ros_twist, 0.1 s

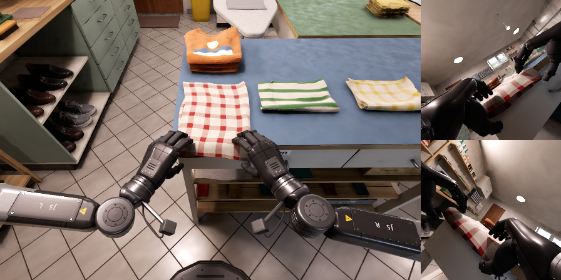R 433 -84 855, 67 36 -64, 57 30 77, 61, tips 15 9 124, 21 85 125, 4 85 125, -13 86 121, -28 88 110. L 432 72 855, 68 -36 -64, -57 30 -76, 61, tips 15 -9 124, 21 -85 126, 4 -85 125, -13 -85 122, -28 -88 110. Base. Head 0 46. Camera 123 0 1307, 62 0 -79, 0 -100 0

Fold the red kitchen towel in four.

right_twist: {linear: {x: 0.019, y: 0.001, z: -0.028}, angular: {x: 0.00, y: 0.00, z: 0.00}}
right_gripper: {position: 0.061}
right_thumb: {thumb_x: 0.000, thumb_y: 0.000, thumb_z: 0.000}
right_index: {index_x: 0.000, index_y: 0.000, index_z: 0.000}
right_middle: {middle_x: 0.000, middle_y: 0.000, middle_z: 0.000}
right_ring: {ring_x: 0.000, ring_y: 0.000, ring_z: 0.000}
right_little: {little_x: 0.000, little_y: 0.000, little_z: 0.000}
left_twist: {linear: {x: 0.016, y: -0.005, z: -0.019}, angular: {x: 0.00, y: 0.00, z: 0.00}}
left_gripper: {position: 0.061}
left_thumb: {thumb_x: 0.000, thumb_y: 0.000, thumb_z: 0.000}
left_index: {index_x: 0.000, index_y: 0.000, index_z: 0.000}
left_middle: {middle_x: 0.000, middle_y: 0.000, middle_z: 0.000}
left_ring: {ring_x: 0.000, ring_y: 0.000, ring_z: 0.000}
left_little: {little_x: 0.000, little_y: 0.000, little_z: 0.000}
cmd_vel: {linear: {x: 0.000, y: 0.000}, angular: {z: 0.00}}
head: {pan: 0.00, tilt: 0.00}
